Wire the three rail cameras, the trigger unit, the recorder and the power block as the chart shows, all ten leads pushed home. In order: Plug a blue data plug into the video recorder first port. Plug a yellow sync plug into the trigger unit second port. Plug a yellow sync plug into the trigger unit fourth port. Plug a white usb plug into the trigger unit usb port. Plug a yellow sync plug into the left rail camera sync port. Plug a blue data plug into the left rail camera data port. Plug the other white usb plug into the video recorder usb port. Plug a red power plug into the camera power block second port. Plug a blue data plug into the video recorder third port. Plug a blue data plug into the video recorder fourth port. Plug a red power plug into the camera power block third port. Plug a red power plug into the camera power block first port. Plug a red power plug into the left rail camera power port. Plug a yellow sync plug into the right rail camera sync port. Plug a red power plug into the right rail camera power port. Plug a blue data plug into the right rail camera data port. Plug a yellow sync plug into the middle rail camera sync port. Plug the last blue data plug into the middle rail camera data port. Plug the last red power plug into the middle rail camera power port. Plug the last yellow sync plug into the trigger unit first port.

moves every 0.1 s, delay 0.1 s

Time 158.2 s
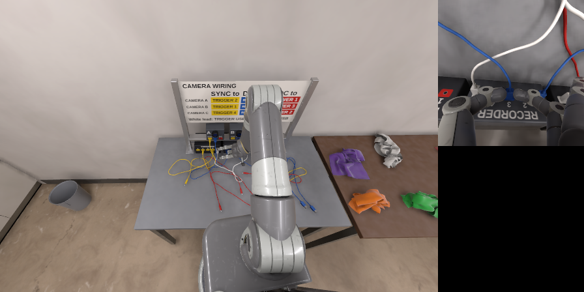C552 R532734420493588546401498490015t500478658i530621660m500516661r470626655e534578357

R504478465i500503497
R513476462500502500500r500499502
R523478463499505501500i500504496e516474484
R534482469498508501500i500505496e525477485
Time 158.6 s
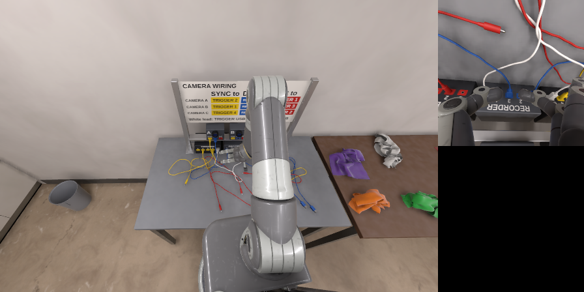C552 R536725405494588547400498492029t500473658i530621661m500525661r470626656e536566350

R543486475497510501500
R547489477497510501500t500501500
R547489478498511500500i500501499
R547489478498511500500
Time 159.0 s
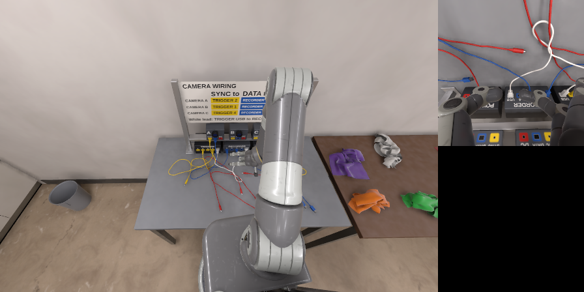C552 R555719393500590544400496507030t500472658i530625657m500525661r470625657e548559344

R546489478497511501500
R547489478497511501500
R547489478498511501500
R544490480498510501500
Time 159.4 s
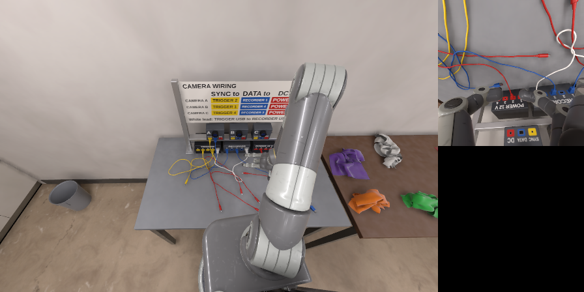C552 R576714383506591541403495524029t500473658i530625657m500525661r470625657e562554335

R540491481498509501500
R534492484499508500500
R527494487499507500500
R519495491499505500500
